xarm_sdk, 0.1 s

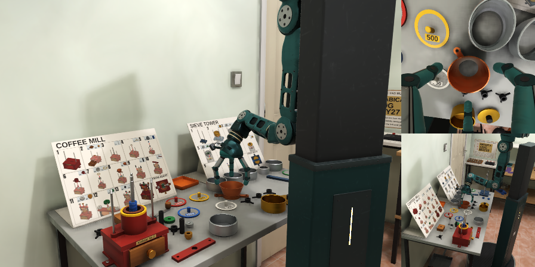R 346 105 76, 0 0 -100, 11 -99 0, 109, tips 0 -63 153, 54 31 153, -55 31 153. Base. Camera -766 576 481, 94 -29 -18, -30 -95 -2
arm.set_servo_cartesian([345.6, 104.9, 76.4, 180.0, 0.0, 6.6])
arm.set_gripper_position(628)
arm.move_thumb(0.0, -63.1, 152.6)
arm.move_index(54.3, 31.4, 152.7)
arm.move_middle(-54.6, 31.5, 152.8)
base.move(0.0, 0.0, 0.0)

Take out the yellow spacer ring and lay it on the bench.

arm.set_servo_cartesian([344.7, 106.7, 79.5, 180.0, 0.0, 7.1])
arm.set_gripper_position(622)
arm.move_thumb(0.0, -59.2, 152.6)
arm.move_index(52.5, 29.9, 152.7)
arm.move_middle(-52.9, 30.4, 152.8)
base.move(0.1, 0.0, 0.0)
